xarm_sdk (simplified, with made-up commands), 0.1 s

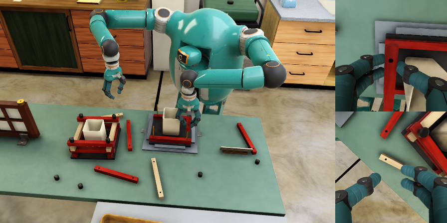R 431 -251 172, 3 -1 -100, 98 -19 3, 29, tips 0 -24 145, 12 22 146, -12 23 146. L 392 125 134, -3 3 -100, 45 -89 -4, 12, tips 0 14 144, 12 -15 146, -12 -15 146. Base. Camera 1187 490 945, -65 -39 -65, -52 85 1
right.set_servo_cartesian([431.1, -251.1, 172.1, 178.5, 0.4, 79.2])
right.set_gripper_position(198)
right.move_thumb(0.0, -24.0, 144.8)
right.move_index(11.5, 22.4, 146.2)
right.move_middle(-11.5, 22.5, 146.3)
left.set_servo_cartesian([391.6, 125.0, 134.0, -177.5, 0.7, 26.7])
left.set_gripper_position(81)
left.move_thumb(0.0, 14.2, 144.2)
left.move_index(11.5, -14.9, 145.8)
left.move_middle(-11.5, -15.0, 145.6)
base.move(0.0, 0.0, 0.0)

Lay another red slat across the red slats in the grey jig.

right.set_servo_cartesian([431.4, -251.6, 172.2, 178.5, 0.4, 79.2])
right.set_gripper_position(199)
right.move_index(11.5, 22.5, 146.1)
right.move_middle(-11.5, 22.6, 146.2)
left.set_servo_cartesian([391.6, 125.0, 127.0, -177.5, 0.7, 26.7])
left.set_gripper_position(3)
left.move_thumb(0.0, -10.1, 132.0)
left.move_index(11.5, 6.7, 136.0)
left.move_middle(-11.5, 5.7, 136.6)
base.move(-0.1, 0.0, 0.0)
